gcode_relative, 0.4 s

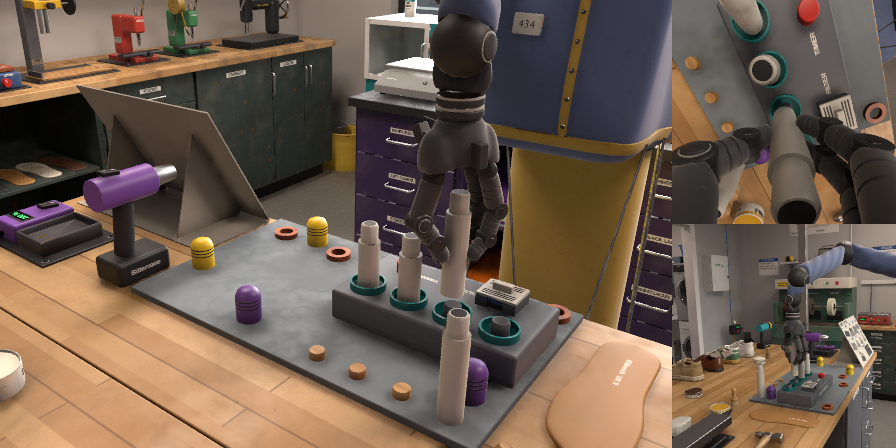R 730 112 1054, -2 3 -100, -91 41 3, 21, tips 0 -22 175, 15 22 177, -15 22 178. Base. Camera 1459 473 1428, -73 -56 -39, -61 79 0

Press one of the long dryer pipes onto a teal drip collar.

G91 G1 X-2.0 Y1.0 Z-5.8 A0.0 B0.0 C0.0 S5.8
